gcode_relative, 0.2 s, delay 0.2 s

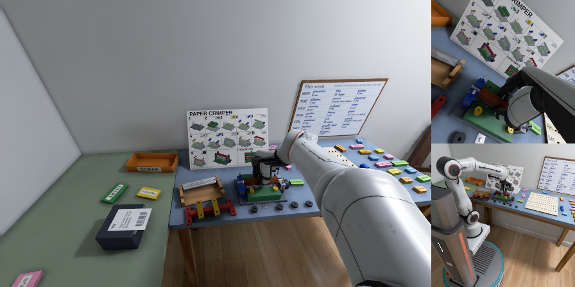R 510 -98 69, 0 1 -100, 100 -1 0, 23, tips 22 45 176, 33 90 178, 9 90 178, -14 58 81, -31 59 74. Base. Camera 29 147 577, 84 -9 -54, -11 -99 0

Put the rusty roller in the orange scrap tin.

G91 G1 X-0.4 Y0.4 Z14.4 A0.0 B0.0 C0.0 S8.6
